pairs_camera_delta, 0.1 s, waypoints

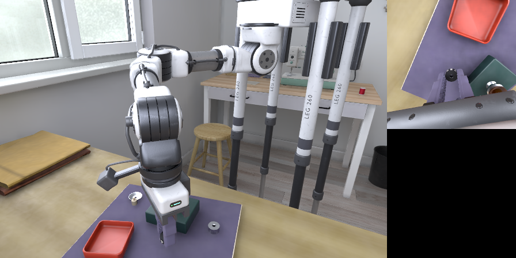R -50 190 455, 2 92 39, -46 -34 82, 23. Camera 399, 0 -92 -38

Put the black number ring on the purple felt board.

position x=+0 y=+24 z=+8 rotation rx=-0.3 ry=+0.0 rz=+0.0 grip=-3
